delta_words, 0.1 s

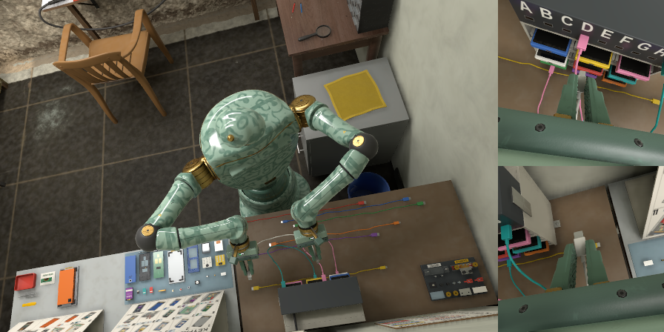R -255 1361 139, 8 77 -63, -99 1 -12, 14. L -3 1355 186, 14 77 -63, -98 1 -22, 11. Base. Camera 1577, -17 91 38, 98 18 0

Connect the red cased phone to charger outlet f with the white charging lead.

R left 3 down 1 near 5 ccw 1 close 14 L left 21 down 33 near 14 cw 4 close 11 B500500500
